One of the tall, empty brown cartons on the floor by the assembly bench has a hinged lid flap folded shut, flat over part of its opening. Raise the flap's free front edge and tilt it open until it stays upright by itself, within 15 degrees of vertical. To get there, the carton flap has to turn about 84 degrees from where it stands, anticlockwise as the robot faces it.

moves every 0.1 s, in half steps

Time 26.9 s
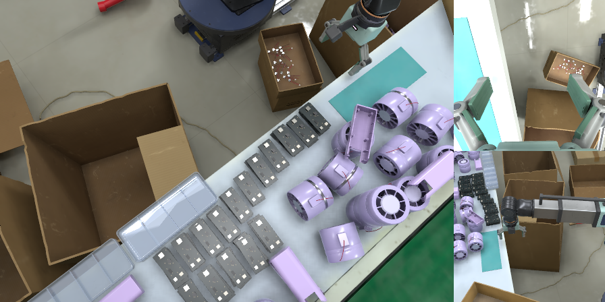C574 R572677359486598488443502582096e569624389

R500500500500500500460
R472502498503502496460
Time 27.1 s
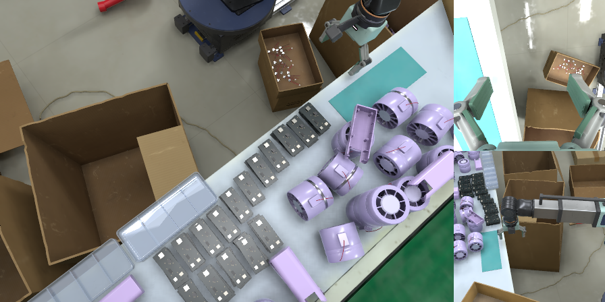C574 R572677359486598488443502582091e569624389

R428504496506502490460
R386506492510504484460
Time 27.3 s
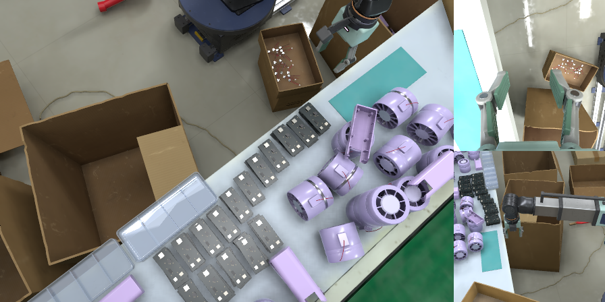C574 R566678359489599490444502583047e564624388

R368508491511504481460
R362510489511506481460
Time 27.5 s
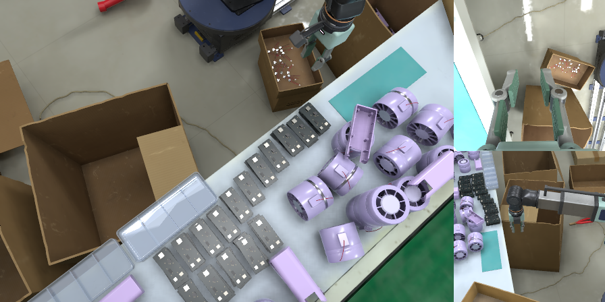C574 R554678358495600493445503584019e552625386

R362512489508506480469
R364514488508508480500
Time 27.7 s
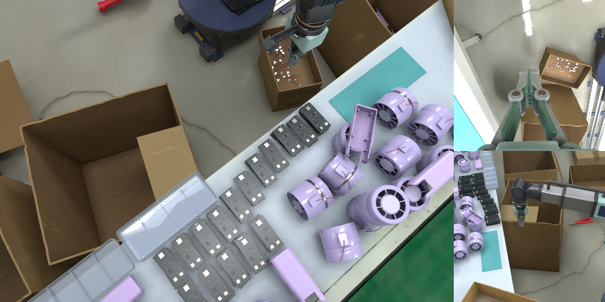C574 R546679357499600495447503585000e540625384

R365516485505508479500
R366518483505508479500
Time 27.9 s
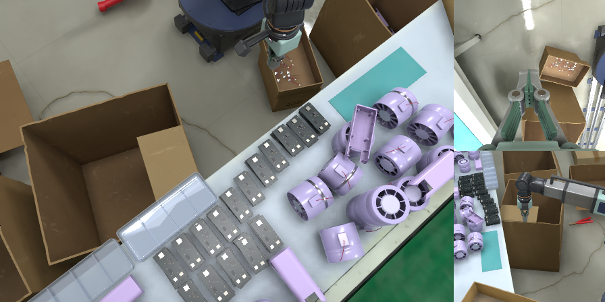C574 R531681356506600497450505586000e527626382

R366520483503508479500
R365522481501508479500
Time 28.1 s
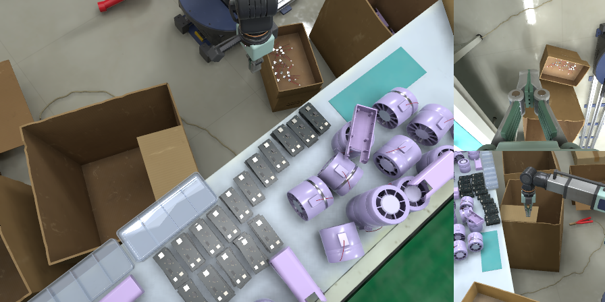C574 R520682354513599498452508587000e514628380

R365526481498510479500
R366528478498510479500
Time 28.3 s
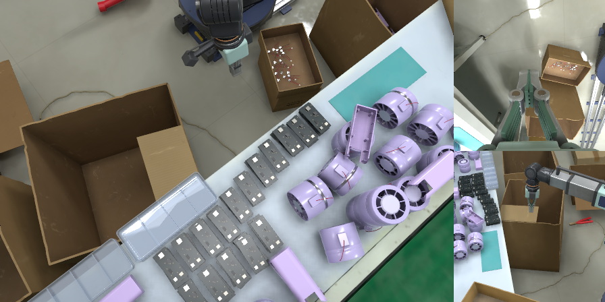C574 R509685353519598497455511589000e502630379

R368530477496510479500
R368530475496510479500
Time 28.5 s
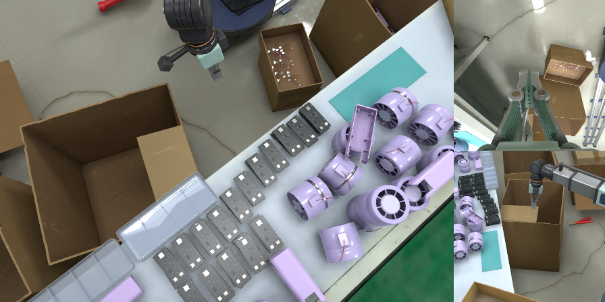C574 R498687351525597496458515590000e489633378

R368534475494512479500
R368536475492512479500
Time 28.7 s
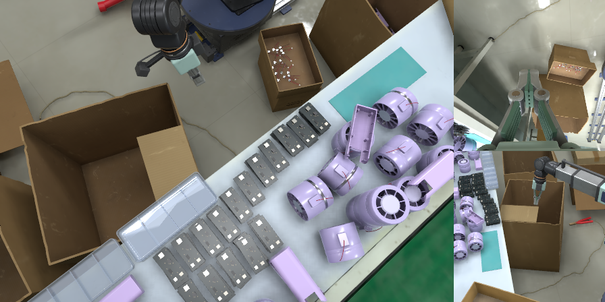C574 R486690348532595493463519591000e477636377

R370536474490512480500
R371538471490512480500
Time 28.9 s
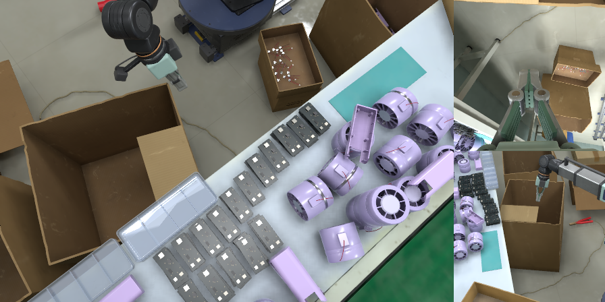C574 R476693346537592490467524591000e465640376

R371538471488514481500
R370540469488514481500
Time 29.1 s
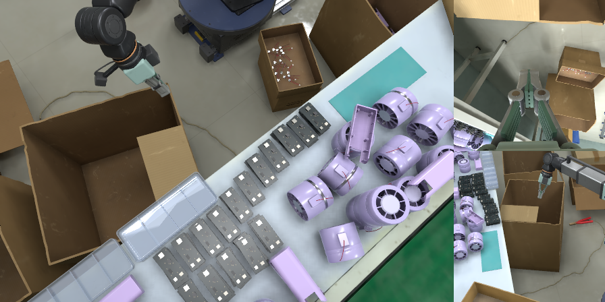C574 R465696343542590485472528592000e453644375

R371540471487516482500
R370542469485516483500
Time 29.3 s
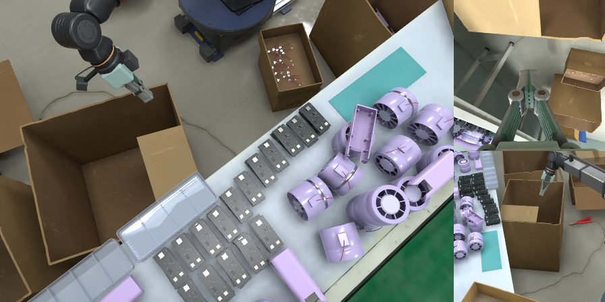C574 R454700341546587480478533592000e441648375

R372542468483516484500
R372542468484516486500
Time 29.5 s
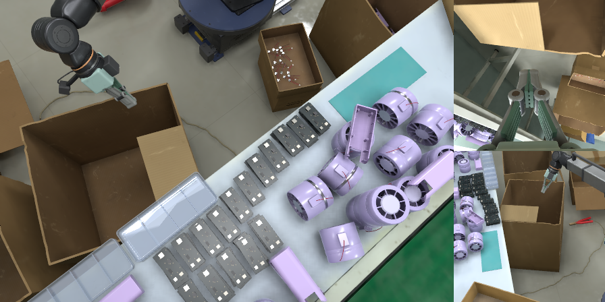C574 R443703338549583474484539591000e430653375

R372544468484518486500
R383540472483516488500
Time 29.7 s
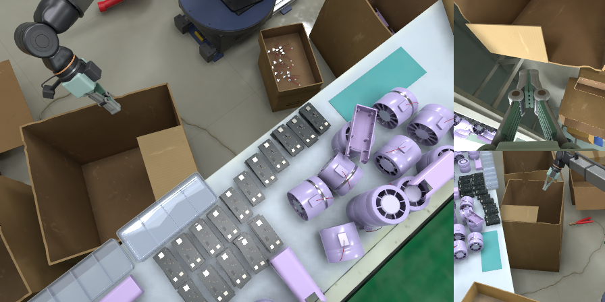C574 R432707336551580467490543590000e419658375

R402534475486516489500
R433522482490510494500
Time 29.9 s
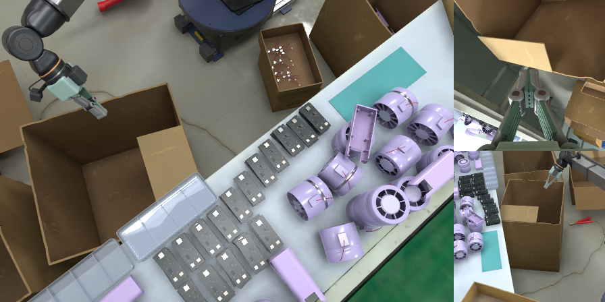C574 R426709334552577463494547588000e410662376

hold
hold
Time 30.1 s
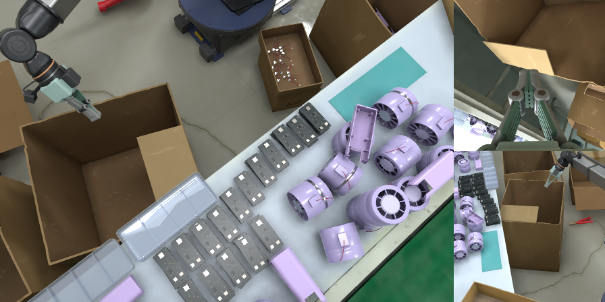C574 R421711333552576460497548588000e406664376

hold
R501506497
R510528484499500498500
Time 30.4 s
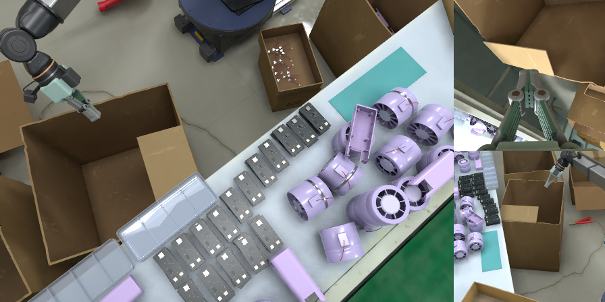C574 R421711333552576460497548587000e406664376

R520556468
R529580452498500496500
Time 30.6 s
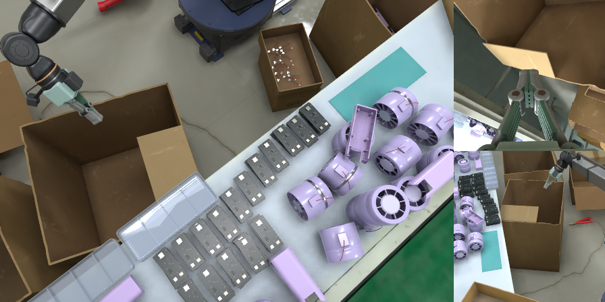C574 R422713331552575460497549587000e406668374

R533592445
R540598442498500496500
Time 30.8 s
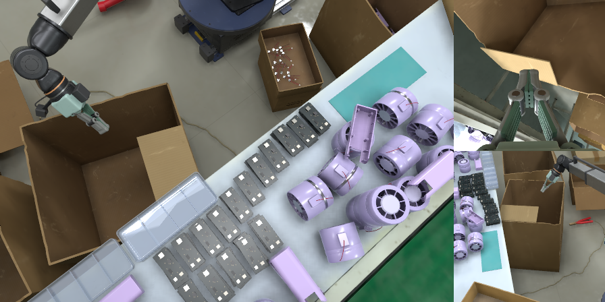C574 R425722326553574460498549587000e408675370

R546600441498500496500
R552596443499500494500
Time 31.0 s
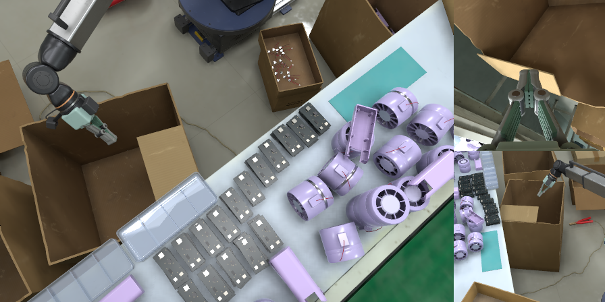C574 R429730321554574459498550587000e411683365

R554592448499500494500
R556582451499502494500
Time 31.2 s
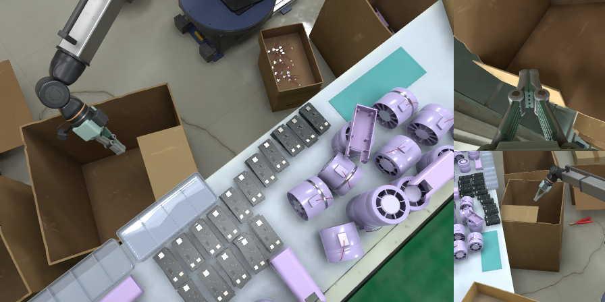C574 R433738316555573459499550587000e414691360

R557574458497500495500
R555562463
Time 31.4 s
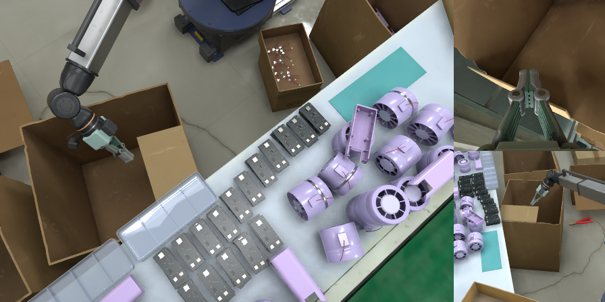C574 R438745312557571459500550587000e417697357

R552552469499500498500
R549538477
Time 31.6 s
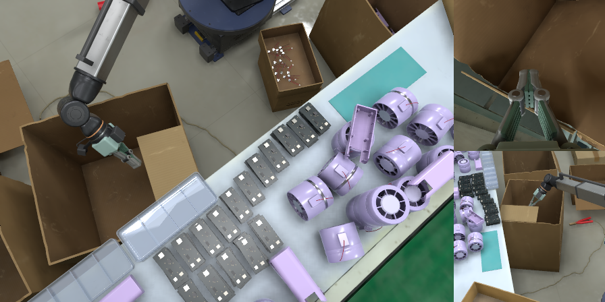C574 R443750310557571458500551586000e421702354

R545524486
R532502497
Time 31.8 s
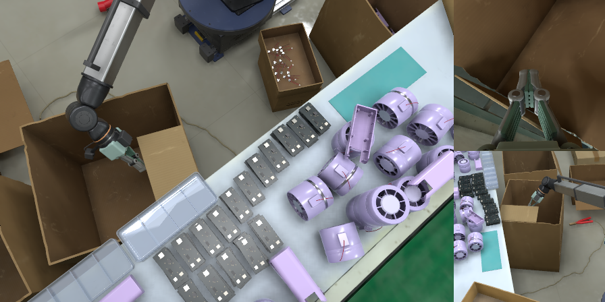C574 R447753308557571458501550586000e424704353

R519480506
R509462509
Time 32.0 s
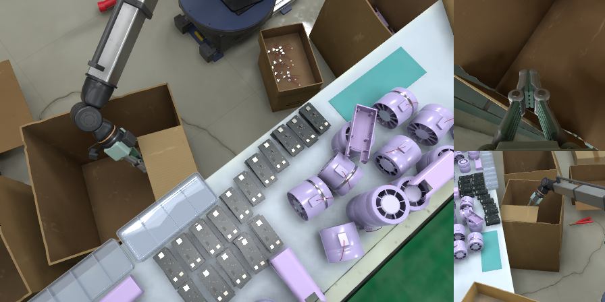C574 R449752308557571458501550586000e426703353

R506452508
R507444505
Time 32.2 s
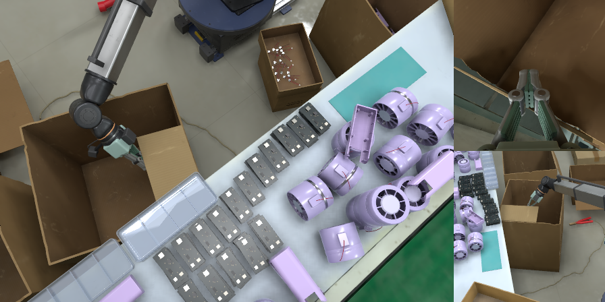C574 R449749309557571458500550586000e427700354

R513438507
R520430508
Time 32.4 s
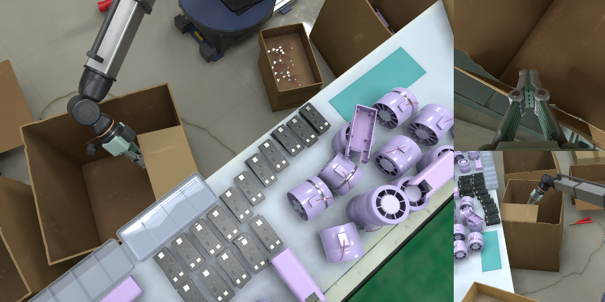C574 R450743309557571459500550586000e428695355

R530426510
R538426512
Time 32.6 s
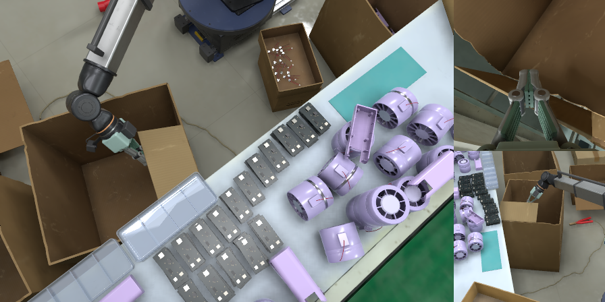C574 R451738310557571458500550586000e430690356

R546428515
R552432519
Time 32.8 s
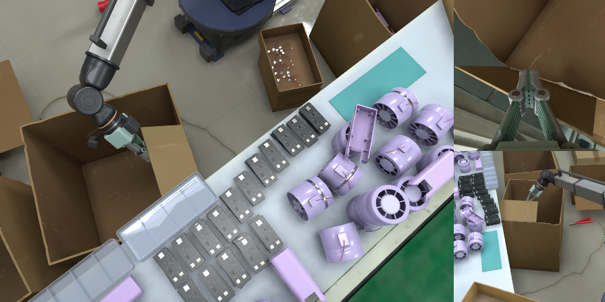C574 R456731311557571458500550586000e433684357

R559438519
R563446522
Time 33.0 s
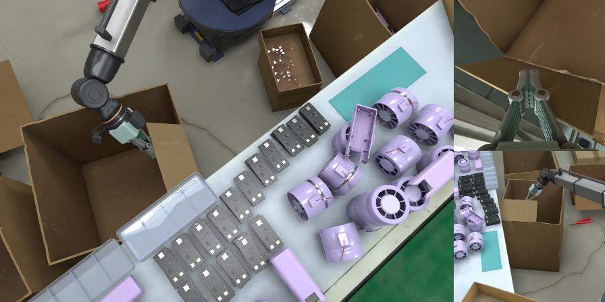C574 R460725313557571459500550586000e437679359

R568456524
R565466523
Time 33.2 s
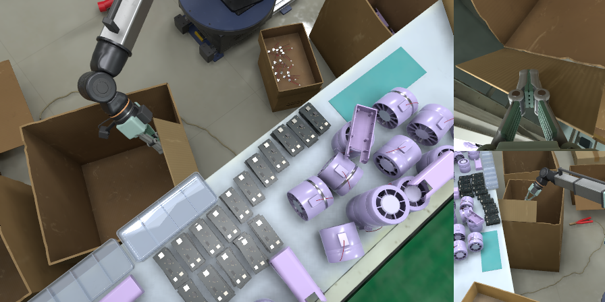C574 R466721315557571458500550586000e442676361

R563476522
R555486519
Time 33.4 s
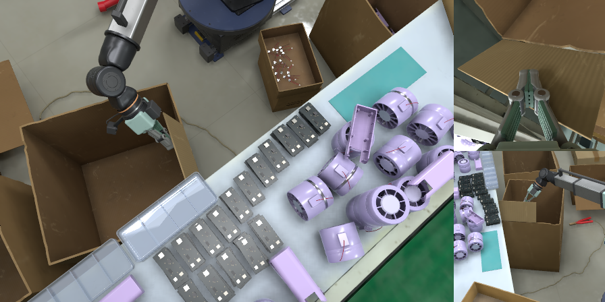C574 R471719317557571458500550586000e447673364

R547492517
R530496510
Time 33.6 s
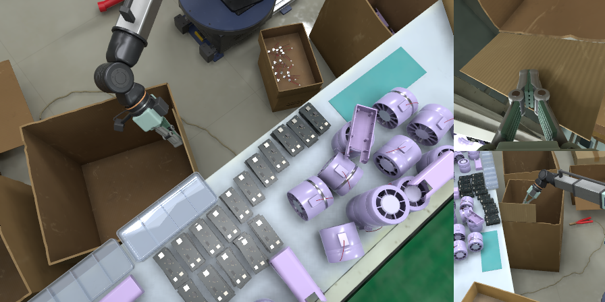C574 R475718318557571458501550586000e451673365

hold
hold
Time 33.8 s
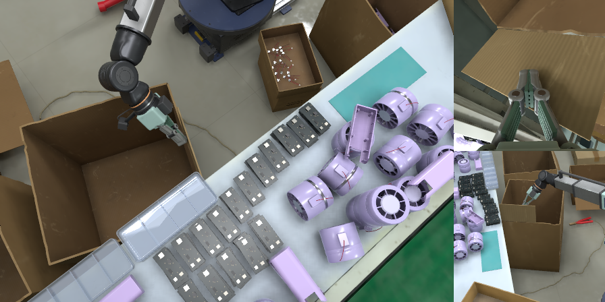C574 R477718319557571458501550586000e453672366

hold
R466498517500500500540
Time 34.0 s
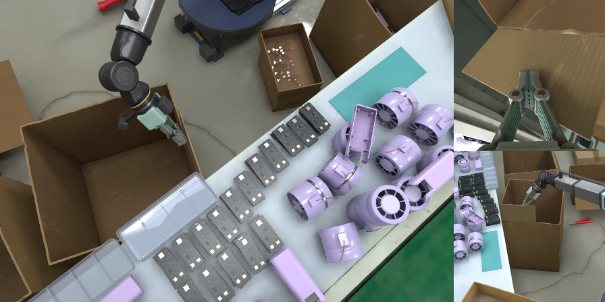C574 R477718319557571458500550586000e453672366

R429492533500500500540
R396480551500500500540
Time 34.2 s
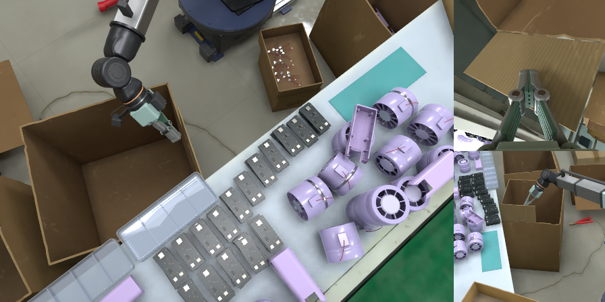C574 R471717322557571458500550586003e449672368

R386464553500500500540
R390448553500500500540
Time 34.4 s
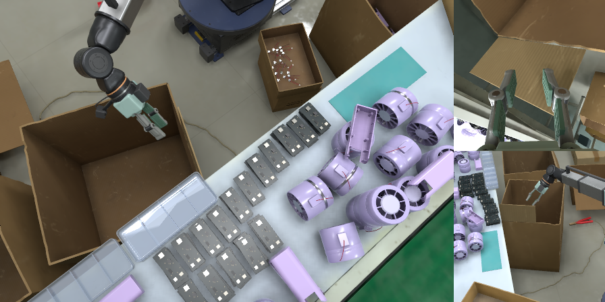C574 R461714327557571458501550586049e441670372

R398436547500500500540
R419436539500500500540
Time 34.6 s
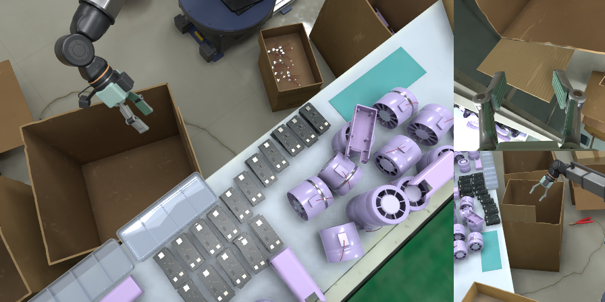C574 R453708331557571458501551586074e433666376

R440444528500500500533
R466464517
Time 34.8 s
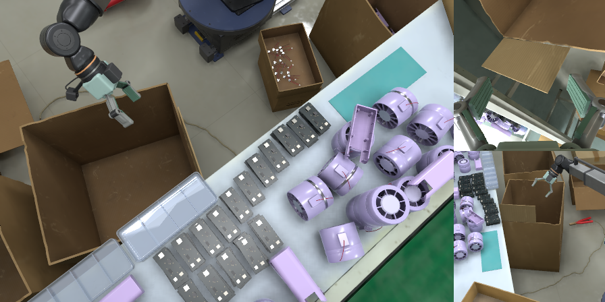C574 R448703333557571458501551586096e428661378

R484482508
hold
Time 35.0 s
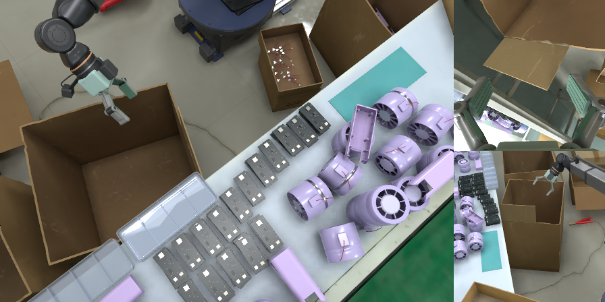C574 R446702334557571458501551586096e426659379

hold
hold
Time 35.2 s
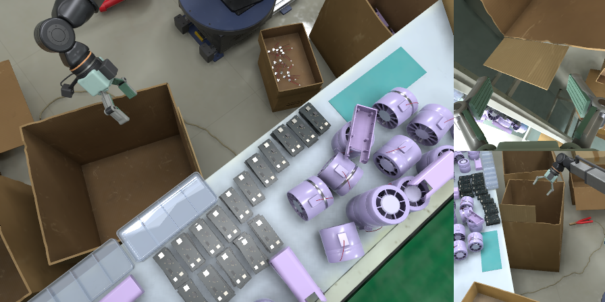C574 R446702334557571458501551586096e426659379

hold
hold
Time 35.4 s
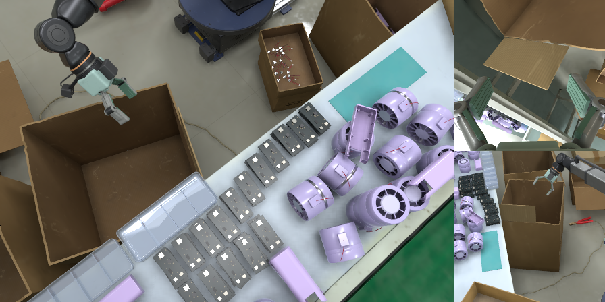C574 R446702334557571458501551586096e426659379

hold
hold
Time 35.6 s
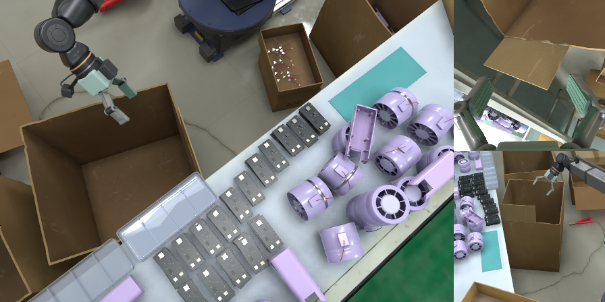C574 R446702334557571458501551586096e426659379

hold
hold
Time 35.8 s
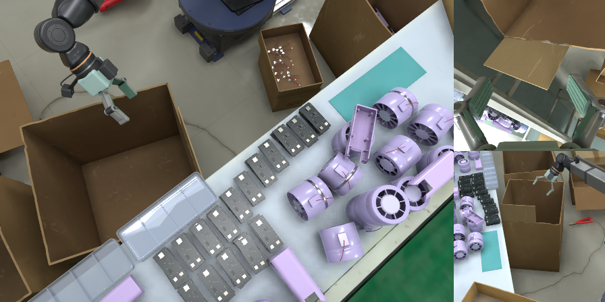C574 R446702334557571458501551586096e426659379

done
